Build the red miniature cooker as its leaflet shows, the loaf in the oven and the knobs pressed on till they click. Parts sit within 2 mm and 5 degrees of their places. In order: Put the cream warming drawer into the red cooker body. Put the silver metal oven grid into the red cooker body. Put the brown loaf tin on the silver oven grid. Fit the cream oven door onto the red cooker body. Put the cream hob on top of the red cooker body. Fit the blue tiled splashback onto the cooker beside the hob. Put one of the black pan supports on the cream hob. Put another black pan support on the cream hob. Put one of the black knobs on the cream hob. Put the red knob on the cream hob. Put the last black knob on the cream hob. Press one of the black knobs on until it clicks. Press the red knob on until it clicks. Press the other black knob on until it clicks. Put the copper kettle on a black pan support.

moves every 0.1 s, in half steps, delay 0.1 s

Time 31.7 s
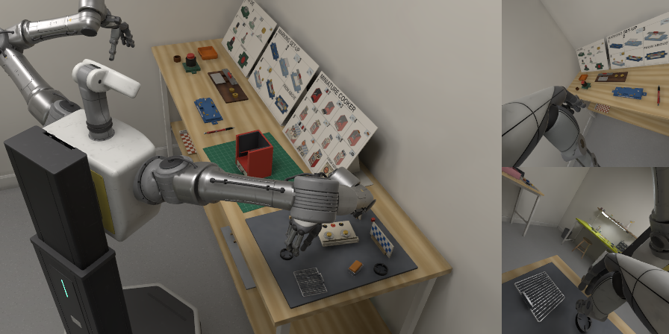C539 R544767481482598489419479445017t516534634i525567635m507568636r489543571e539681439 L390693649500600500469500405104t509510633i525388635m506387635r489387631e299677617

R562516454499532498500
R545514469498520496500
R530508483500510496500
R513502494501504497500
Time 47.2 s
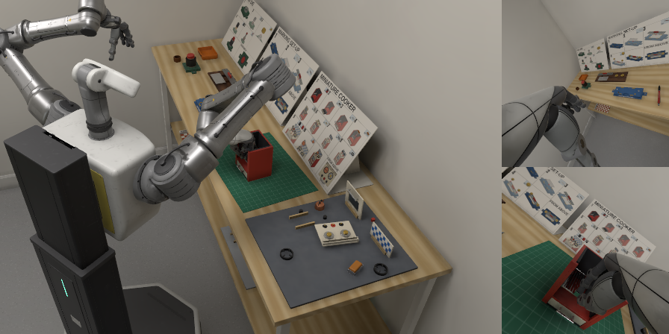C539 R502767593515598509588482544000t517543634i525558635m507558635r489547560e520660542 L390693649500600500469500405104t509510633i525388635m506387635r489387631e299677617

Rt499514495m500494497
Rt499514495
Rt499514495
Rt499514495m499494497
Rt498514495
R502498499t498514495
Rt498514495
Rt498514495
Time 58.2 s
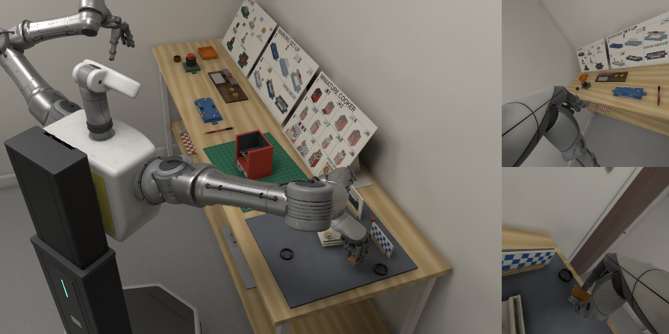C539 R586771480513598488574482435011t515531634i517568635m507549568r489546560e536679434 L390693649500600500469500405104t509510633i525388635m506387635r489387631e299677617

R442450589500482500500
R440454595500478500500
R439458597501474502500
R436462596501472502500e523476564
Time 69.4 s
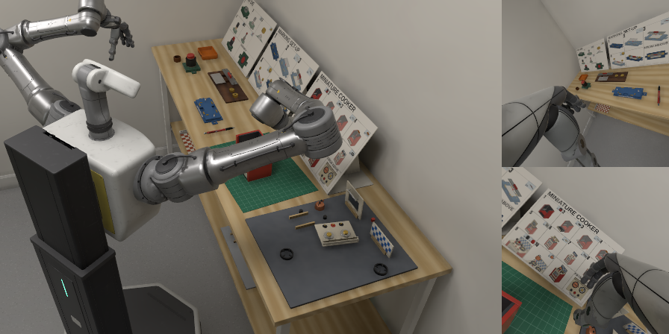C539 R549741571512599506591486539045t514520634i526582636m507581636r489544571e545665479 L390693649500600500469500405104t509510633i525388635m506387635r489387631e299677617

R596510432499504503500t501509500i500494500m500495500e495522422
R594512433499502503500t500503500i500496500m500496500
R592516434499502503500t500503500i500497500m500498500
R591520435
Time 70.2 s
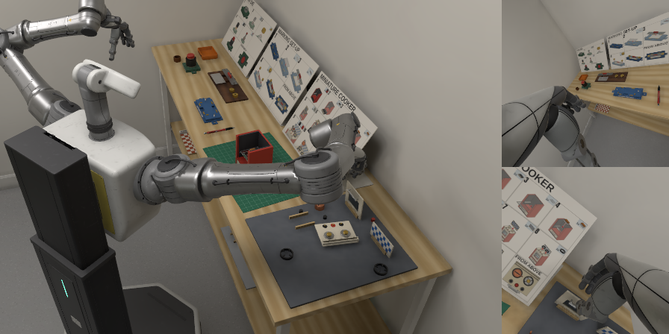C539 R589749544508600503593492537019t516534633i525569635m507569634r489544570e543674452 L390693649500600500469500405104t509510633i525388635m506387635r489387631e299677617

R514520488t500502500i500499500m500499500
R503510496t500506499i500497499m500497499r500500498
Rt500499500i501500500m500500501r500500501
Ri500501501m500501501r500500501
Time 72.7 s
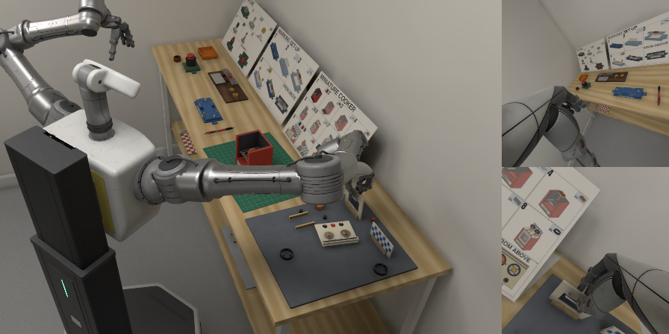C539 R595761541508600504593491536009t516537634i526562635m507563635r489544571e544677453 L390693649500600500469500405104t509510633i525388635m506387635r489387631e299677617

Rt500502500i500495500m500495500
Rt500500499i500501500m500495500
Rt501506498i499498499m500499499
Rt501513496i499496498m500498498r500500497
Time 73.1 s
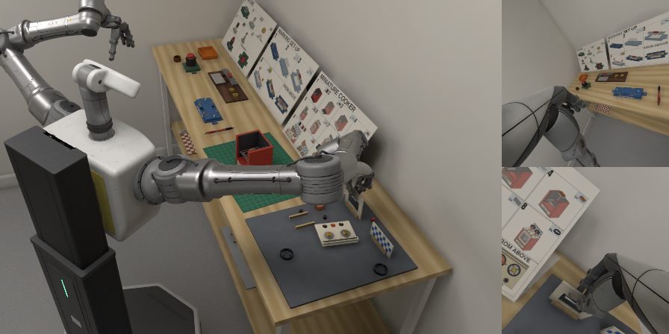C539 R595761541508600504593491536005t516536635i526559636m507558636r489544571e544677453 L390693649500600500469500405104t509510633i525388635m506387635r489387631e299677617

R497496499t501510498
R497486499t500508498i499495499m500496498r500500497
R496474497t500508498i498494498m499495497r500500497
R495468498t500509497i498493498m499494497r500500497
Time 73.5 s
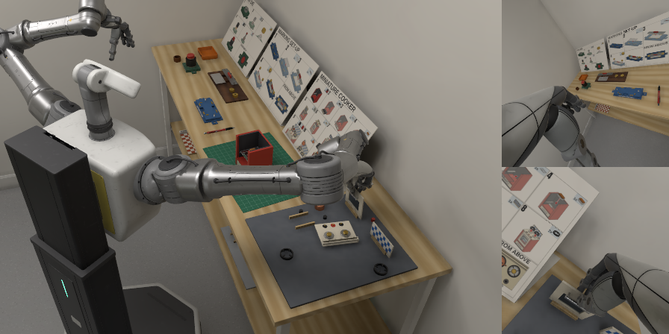C539 R595760541508600504593491536000t517542634i526558635m507558635r489544569e544676453 L390693649500600500469500405104t509510633i525388635m506387635r489387631e299677617

R495470498t501511496i498493497m499494497r500500497
R497480499t501513496i499493497r500501497
Rt501513496r500501497
Rt500512496r500501497
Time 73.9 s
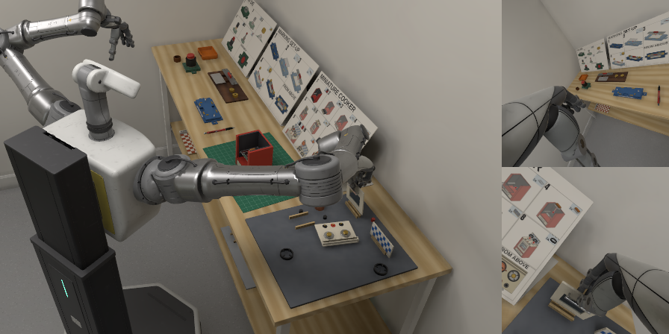C539 R594755541508600504593491536000t517542634i526557635m506557634r489544564e543675451 L390693649500600500469500405104t509510633i525388635m506387635r489387631e299677617

Rt500512496r500501497
R496496500t500512496
R481484507t500512496r500501498
R464468518t500512496r500501499
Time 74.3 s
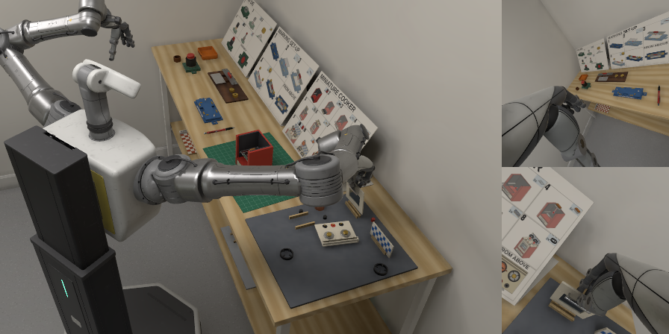C539 R594754541508600504593491536000t517542634i526557635m506557634r489545561e543675451 L390693649500600500469500405104t509510633i525388635m506387635r489387631e299677617

R442454531t500512496
R423442543499500503500t500512496
R410438552500498504500t500512496e502472535
R404440554500498504500t500512496
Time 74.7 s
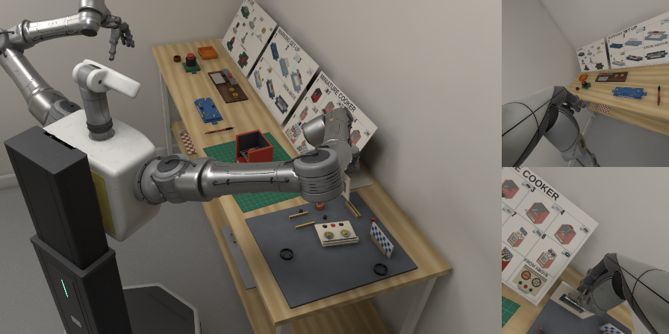C539 R580744549507600504593492536000t517542634i526557635m506557634r489546560e543673453 L390693649500600500469500405104t509510633i525388635m506387635r489387631e299677617

R401444556498498505500t500512496
R401448558498496505500t500512496m500495498
R400454559498496505500t500512495i498493497
R397456558499496507500t500512496e499464574
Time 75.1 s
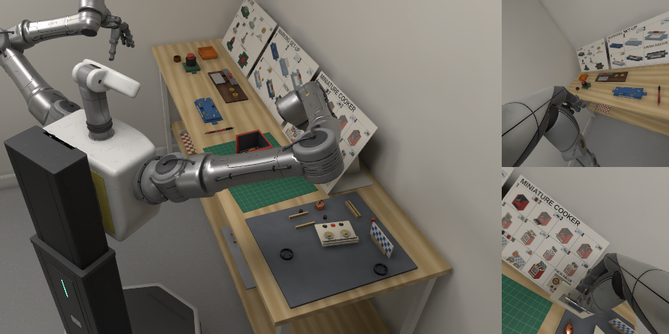C539 R559732561504600504592495538000t517542634i526557635m507558635r489546560e543666462 L390693649500600500469500405104t509510633i525388635m506387635r489387631e299677617

R397460558501498506500t500512495e494462579
R395466559501498506500t500512496e492464587
R394472561500496504500t500512496e488466593
R394478561500496504500t500512496e482468598
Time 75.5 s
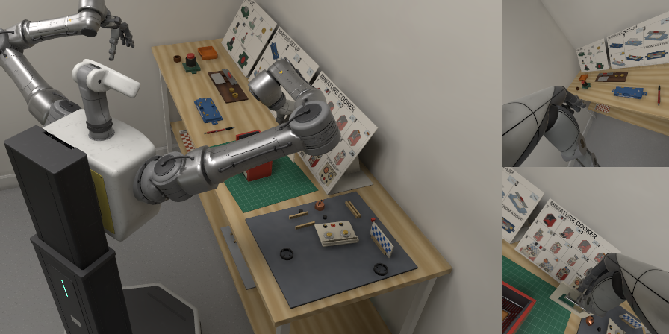C539 R538725572500600504592498539000t517542634i526557635m507558635r489546560e542659479 L390693649500600500469500405104t509510633i525388635m506387635r489387631e299677617

R393490560500498504500t500513496e477474603
R397500558500498504500t499513496e473480603
R410512552500498504500t499512496e472488597
R427520541t499512496e476496581
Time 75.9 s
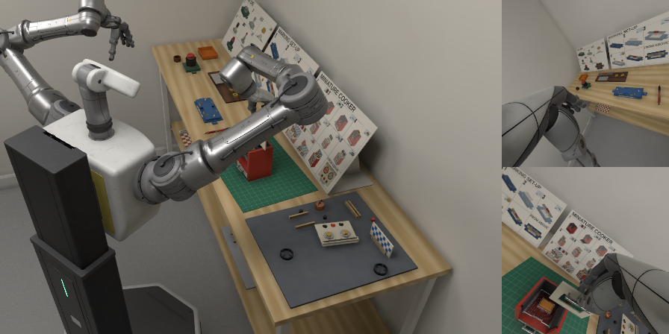C539 R512724587497600504591501541000t517542634i526557635m507558635r489546560e537652501 L390693649500600500469500405104t509510633i525388635m506387635r489387631e299677617

R450522525t499512495e482500558
R470516512t499512495
R487508504t499512496
R497502499501498502500t499512496
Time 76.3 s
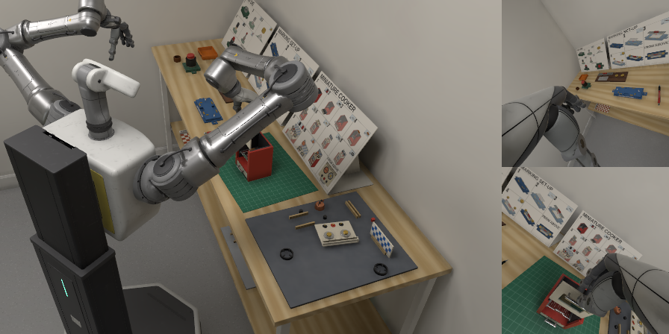C539 R502728593496600504591502541000t517542634i526557635m507558635r489546560e532651514 L390693649500600500469500405104t509510633i525388635m506387635r489387631e299677617

Rt499512496
R501498497501500502500t499513496
Rt499513496
R501498497497502499500t499513496
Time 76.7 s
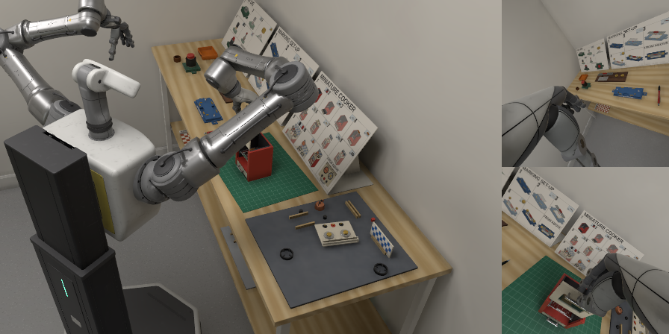C539 R502728593495600504591503542000t517542634i526557635m507558635r489546560e532652514 L390693649500600500469500405104t509510633i525388635m506387635r489387631e299677617

R503498496495502498500t499512496
R503500496496502497500t499512495
R501504497t499512495
R501508497t499512496
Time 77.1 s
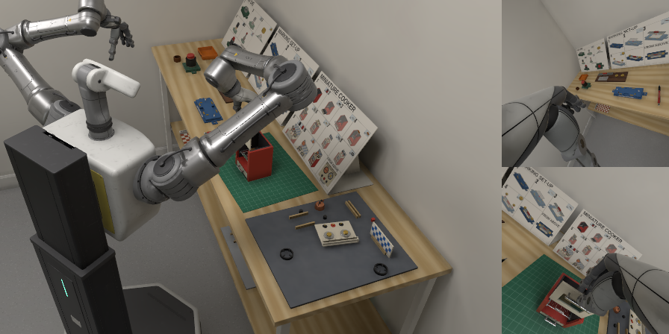C539 R503728593497600502592502540000t517542634i526557635m507558635r489546560e531651516 L390693650500600500469500405104t509510633i525388635m506387635r489387631e299677617

R501510497t499512496
R500510496t499512496
R500510496t499513496
R499510498t499513496
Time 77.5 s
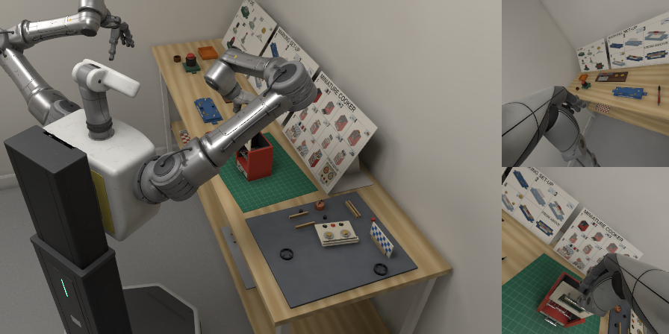C539 R503731593497600502592502540000t517542634i526557635m507558635r489546560e532652517 L390693649500600500469500405104t509510633i525388635m506387635r489387631e299677617

R499508498t499513496
R501504497t499512496
Rt498512496
Rt498512495
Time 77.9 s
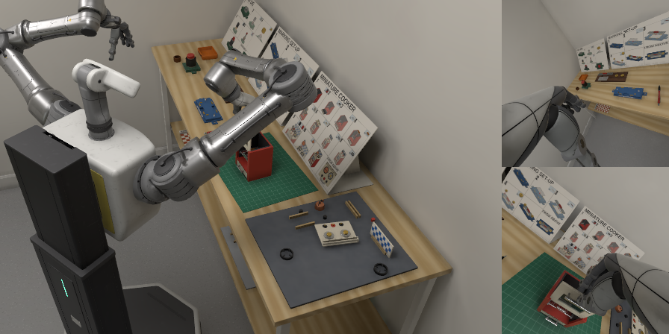C539 R503733593497600501592502540000t517542634i526557635m507558635r489546560e532653518 L390693649500600500469500405104t509510633i525388635m506387635r489387631e299677617

Rt498512495
Rt498512496
Rt498513496
R500498496t498513496
Rt498513496
Rt498512496
Rt498512496
Rt498512495
Rt498513495
R501506497t498513495
R500522496t498513496
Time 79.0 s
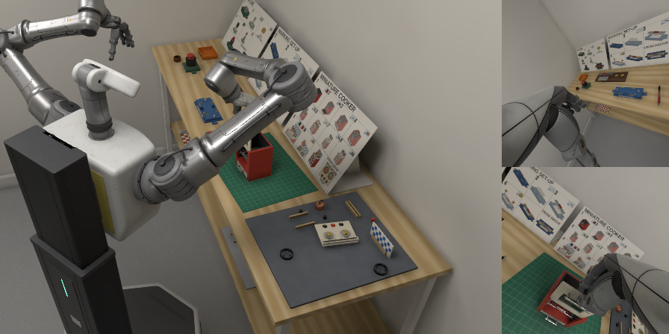C539 R503732593497600502592502540000t517542634i526557635m507558635r489546560e532653517 L390693649500600500469500405104t509510633i525388635m506387635r489387631e299677617

R500536496t498513496
R501540497t498513496
R501542497t498513495
R501542497t498513495
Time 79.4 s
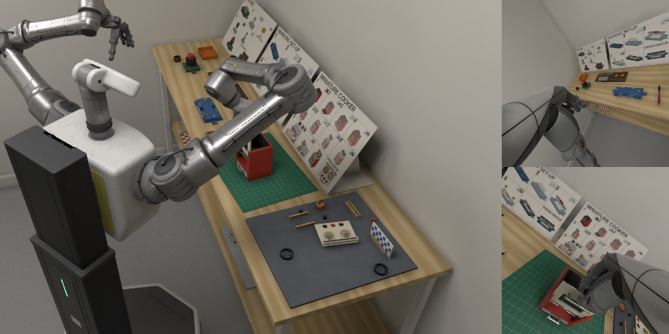C539 R503739593497600501592502540000t517542634i526557635m507558635r489546560e533656520 L390693649500600500469500405104t509510633i525388635m506387635r489387631e299677617

R500542496t498513495
R500540496t498513495
R501534497t498513495
R501524497t498513495e499508512
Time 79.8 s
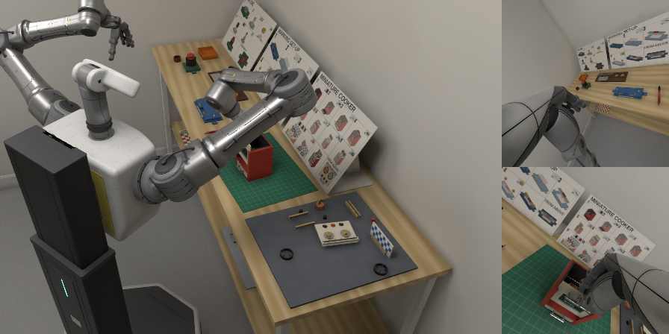C539 R502749593497600501592502540000t517542634i526557635m507558635r489546560e534661524 L390693649500600500469500405104t509510633i525388635m506387635r489387631e299677617

R501516497t498513495m500495498
R501510497t498513495
R501508497t497513495
Rt497513496m499496498
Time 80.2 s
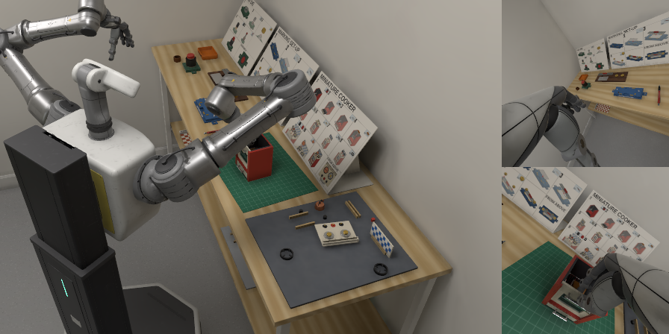C539 R502753593497600502592502540000t517542634i526557635m507558635r489546560e534663525 L390693649500600500469500405104t509510633i525388635m506387635r489387631e299677617

Rt497513496
Rt497513496
Rt497513495
Rt499506498i499496499m500498499
Rt500499500i500499500m501500500
Ri500501500m500501500
hold
Rt500499500i500502500m499501500
Rm500502500
Rt499495500i500505500m500505500
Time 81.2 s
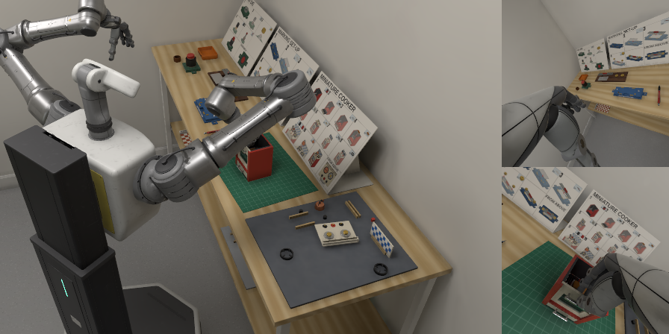C539 R503754593497600502592502540002t517540634i526559635m507559635r489546560e534663526 L390693649500600500469500405104t509510633i525388635m506387635r489387631e299677617

Rt499492500i500507500m500507500r500498505
Rt499491500
Rt499492500r500499507
R498492496t500499500r500499506
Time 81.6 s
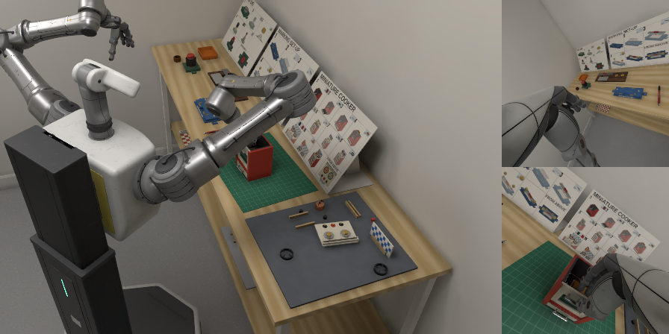C539 R503754593497600502592502540015t516534634i526565635m507565635r489545564e534663526 L390693649500600500469500405104t509510633i525388635m506387635r489387631e299677617

R498482496t500503500r500499505
R502468495500502500500t500499500i500505500m500505500r500499503
R507456492500506500500t499494500i500509500m500509500r500500502
R522452476500512500500t498490500i500511500m500511500
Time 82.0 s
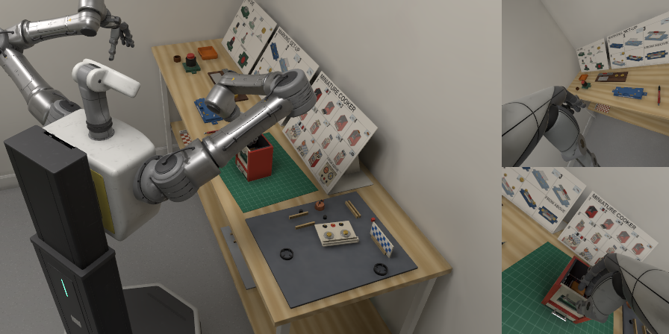C539 R502751593497600501592502540018t516533634i526567635m507567635r489543570e533661524 L390693649500600500469500405104t509510633i525388635m506387635r489387631e299677617

R541456453500520500500t498489500i500512500m500511500
R559470430500530500500t498489500i500511500m500511500
R571488418499540498500t498489500i500511500m500511500
R574502416497546499500t498489500i500511500m500511500e519502439
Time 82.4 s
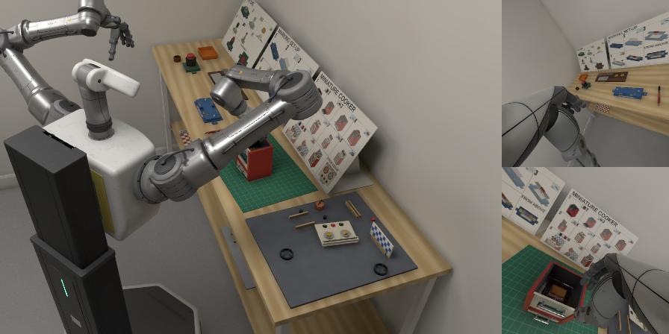C539 R511742584497600502597502525045t514520634i526581635m507581635r489544571e537658512 L390693649500600500469500405104t509510633i525388635m506387635r489387631e299677617

R574510419497548499500t498489500i500511500m500511500e517506445
R571516422497552499500t498489500i500511500m500511500e518514451
R568520421497554499500t498489500i500511500m500511500
R569522423497556499500t498489500i500511500m500511500
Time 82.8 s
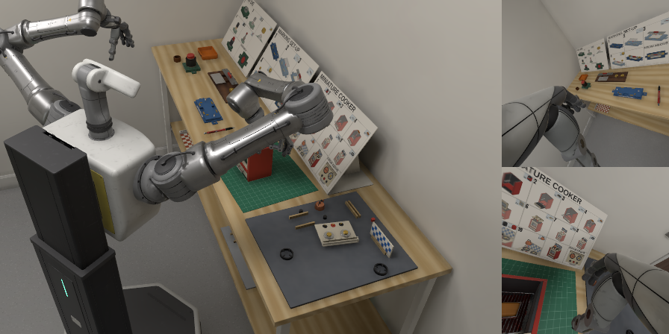C539 R527743567498600503599502489072t511507634i526595635m507595635r489544571e541659499 L390693649500600500469500405104t509510633i525388635m506387635r489387631e299677617

R567524424497556499500t498489500i499510500m500511500
R566528425497556499500t499490499m500510500
R565530428496556497500t499494499i500505500m500507500
R565530428497556499500i500504500e510522466
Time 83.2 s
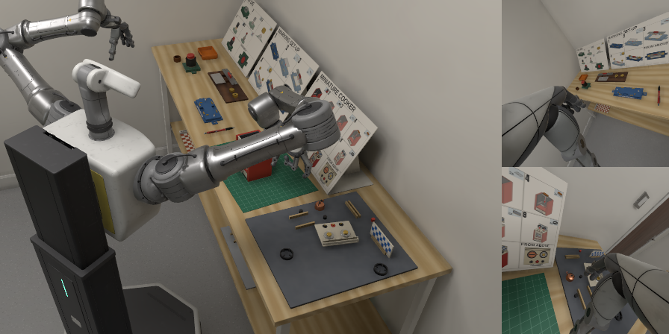C539 R542749550499600502586502449100t509492634i525609635m507609635r489544571e545664488 L390693649500600500469500405104t509510633i525388635m506387635r489387631e299677617

R565532428497554499500e508520462
R566534425499552498500e508524462
R567538424499550498500
R567540424497548499500
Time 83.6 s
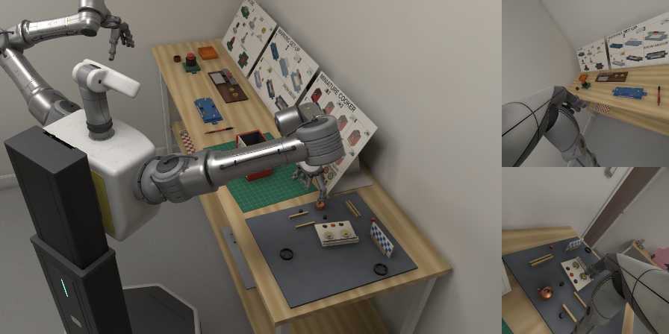C539 R557756535500600501558501418103t509490633i525611635m507613635r489544571e547670478 L390693649500600500469500405104t509510633i525388635m506387635r489387631e299677617

R566544425498544501500
R562544431500538500500
R555540439499528498500
R539532454499518498500
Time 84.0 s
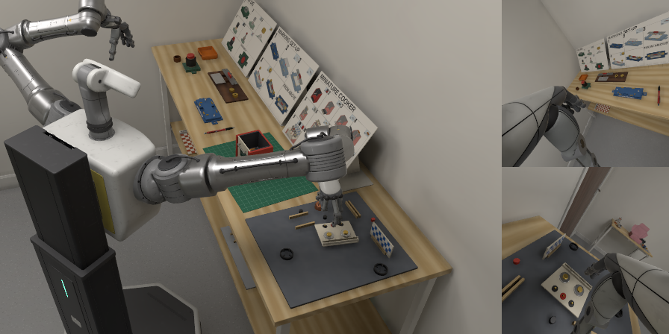C539 R572766519499600500527501404103t509490633i525611635m507613635r489544571e548676470 L390693649500600500469500405104t509510633i525388635m506387635r489387631e299677617

R525524470499510498500
R513514482499506498500
hold
R498498496
